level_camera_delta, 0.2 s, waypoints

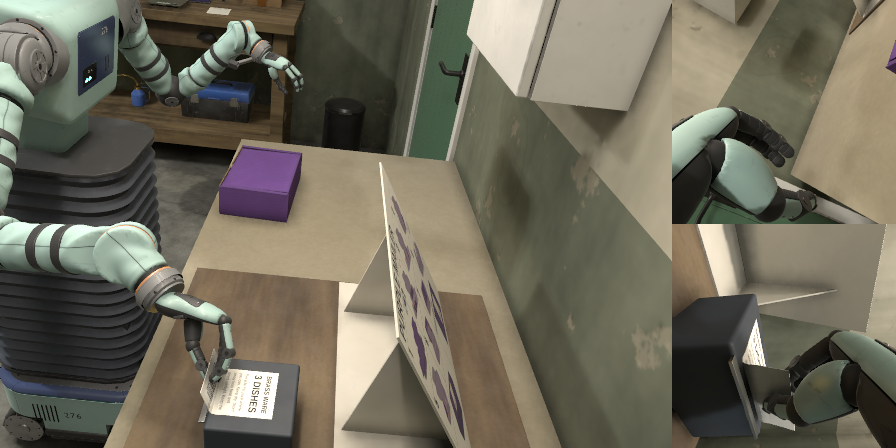R -104 548 491, 23 72 -66, 94 -33 -4, 0, tips 13 34 104, 18 43 105, 3 44 105. L -75 487 1475, 48 87 -3, -73 42 54, 35, tips 13 -15 105, 17 -63 105, 4 -64 106. Base. Camera 657, 5 53 85, 99 -10 0

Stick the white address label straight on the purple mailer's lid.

R504487500t502519492i499488495m500494497 L500500500t500500499i500500500m500500500 B500500500
